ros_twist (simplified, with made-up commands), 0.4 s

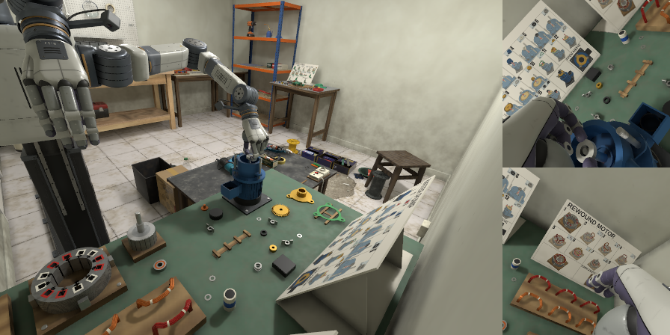R 440 115 387, 0 0 -100, 100 0 0, 96, tips 15 -12 123, 21 106 124, 4 106 125, -13 107 122, -28 104 102. L 340 559 177, 0 0 -100, -98 20 0, 10, tips 18 -29 107, 18 -64 108, 6 -44 65, -10 -42 57, -22 -41 52. Base. Camera 920 115 537, -69 54 -48, 59 81 6

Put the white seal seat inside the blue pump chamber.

right_twist: {linear: {x: 0.000, y: 0.000, z: 0.000}, angular: {x: 0.00, y: 0.00, z: 0.00}}
right_gripper: {position: 0.096}
right_thumb: {thumb_x: 0.000, thumb_y: 0.000, thumb_z: 0.000}
right_index: {index_x: 0.000, index_y: 0.000, index_z: 0.000}
right_middle: {middle_x: 0.000, middle_y: 0.000, middle_z: 0.000}
right_ring: {ring_x: 0.000, ring_y: 0.000, ring_z: 0.000}
right_little: {little_x: 0.000, little_y: 0.000, little_z: 0.000}
left_twist: {linear: {x: 0.000, y: 0.000, z: -0.013}, angular: {x: 0.00, y: 0.00, z: 0.00}}
left_gripper: {position: 0.000}
left_thumb: {thumb_x: 0.000, thumb_y: 0.000, thumb_z: 0.000}
left_index: {index_x: 0.000, index_y: 0.000, index_z: 0.000}
left_middle: {middle_x: 0.000, middle_y: 0.000, middle_z: 0.000}
left_ring: {ring_x: 0.000, ring_y: 0.000, ring_z: 0.000}
left_little: {little_x: 0.000, little_y: 0.000, little_z: 0.000}
cmd_vel: {linear: {x: 0.000, y: 0.000}, angular: {z: 0.000}}
